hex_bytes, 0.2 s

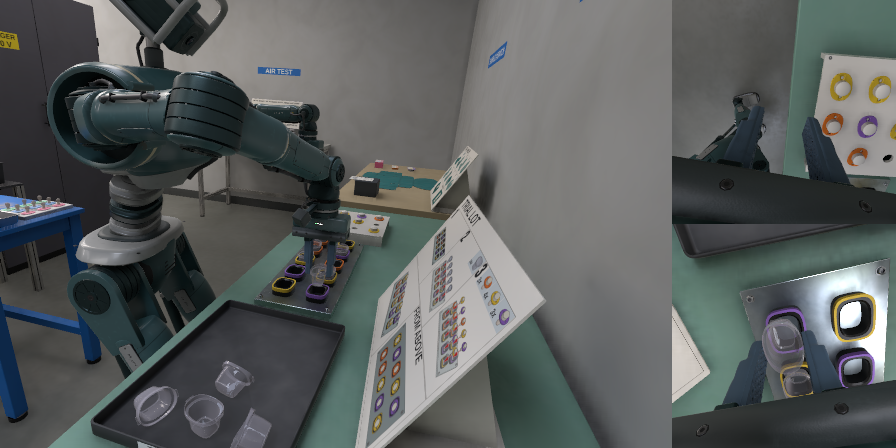R -12 330 694, 0 100 -2, -98 1 22, 34. L -93 242 1310, 0 100 1, 92 1 -38, 38. Base. Camera 414, 2 31 95, 100 -7 0

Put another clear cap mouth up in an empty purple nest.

7BB81082E8037FC80EB53800800800800800800A6D800800800
